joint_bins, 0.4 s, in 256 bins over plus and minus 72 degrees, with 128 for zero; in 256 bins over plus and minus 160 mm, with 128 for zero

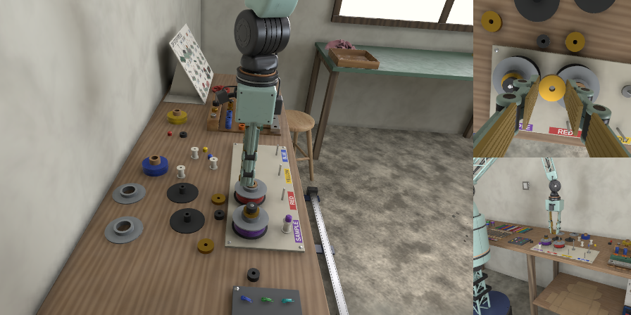R joints 55 42 122 3 17 -58, 402 -520 134, 1 2 -100, 0 -100 -2, 39. Torso joints 228. Base. Camera 435 146 610, 0 -84 -55, -100 -4 6

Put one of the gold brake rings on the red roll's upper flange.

133 131 122 128 131 123 44 128 128 128 128
